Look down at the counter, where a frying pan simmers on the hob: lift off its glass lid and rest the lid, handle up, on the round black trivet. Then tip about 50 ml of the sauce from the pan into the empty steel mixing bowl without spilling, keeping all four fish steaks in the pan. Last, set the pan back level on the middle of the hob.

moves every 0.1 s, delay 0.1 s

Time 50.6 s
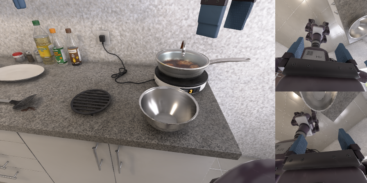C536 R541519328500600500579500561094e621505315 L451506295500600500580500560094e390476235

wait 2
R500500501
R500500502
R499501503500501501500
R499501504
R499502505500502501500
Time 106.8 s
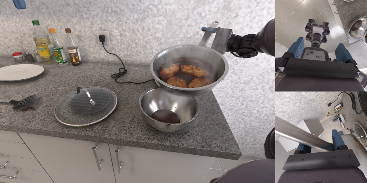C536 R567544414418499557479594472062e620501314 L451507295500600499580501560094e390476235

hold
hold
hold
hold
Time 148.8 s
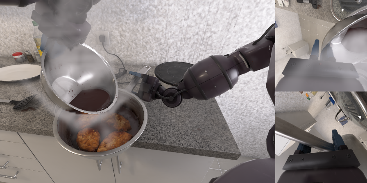C536 R490576374410493544469582451062e598526343 L448533335438577514575563481015e418482265

L503497498
L502497498500500501500
hold
hold
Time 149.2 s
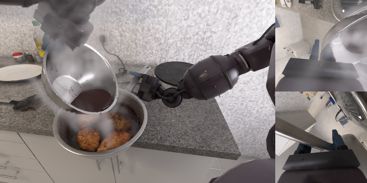C536 R490576374410493544469582451062e598526343 L449533334436576515573565482015e420482265

L501499499
hold
hold
hold
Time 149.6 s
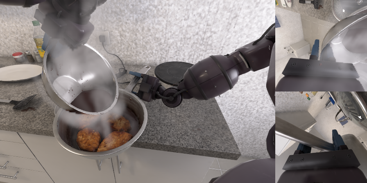C536 R490576374410493544469582451062e598526343 L449533334436575514573566482015e420482265

hold
hold
hold
L501498499500500500500
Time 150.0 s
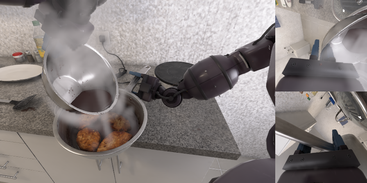C536 R490576374410493544469582451062e598526343 L449533334436575514573566482015e420482265

L502497498500500501500
L503497498
L503497498501500501500e507493499
L503498498501500501500e509489497
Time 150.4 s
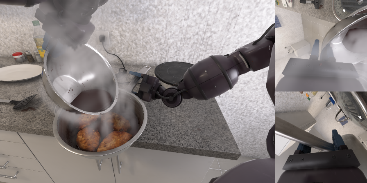C536 R490576374410493544469582451062e598526343 L449532334435575514572567482015e421481265

L503497498501500502500e510489498
Le507494499
L502497499500500501500
hold
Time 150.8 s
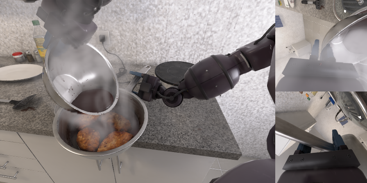C536 R490576373410493544469582451062e599526342 L450531334433573515571569483015e424477264

hold
L501499499
hold
hold
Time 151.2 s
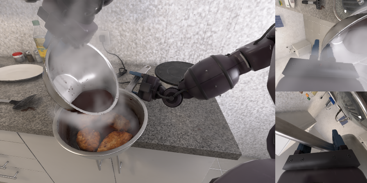C536 R490576374410493544469582451062e598526342 L450531334433572515570569482015e425477264

hold
hold
hold
hold
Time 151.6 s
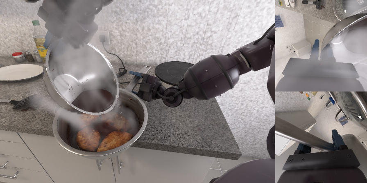C536 R490576374410493544469582451062e599526342 L451531334433572515570569482015e425477264

L501498498500500500500
L502498498500500501500
L503497498501500502500
L504497498
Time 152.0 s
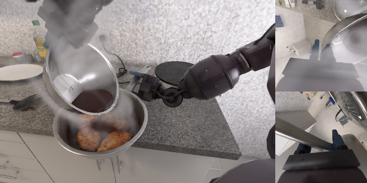C536 R490576374410493544469582451062e599526342 L451531334432572515570569482015e425477264

L503497498501500501500
L502498498500500501500
hold
hold
